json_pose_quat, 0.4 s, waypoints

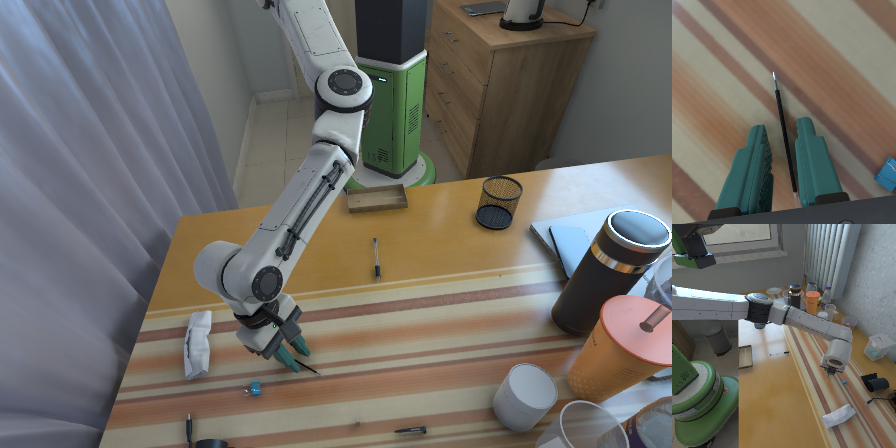R 794 406 23, -6 33 -94, 99 17 0, 22. Camera 917 686 620, -49 -52 -70, -65 75 -10
{"arm": {"position": [0.794, 0.406, 0.023], "rotation": [0.132, -0.635, -0.753, -0.110], "gripper": 0.022}}

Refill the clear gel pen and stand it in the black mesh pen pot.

{"arm": {"position": [0.793, 0.406, 0.014], "rotation": [0.132, -0.635, -0.753, -0.112], "gripper": 0.000}}
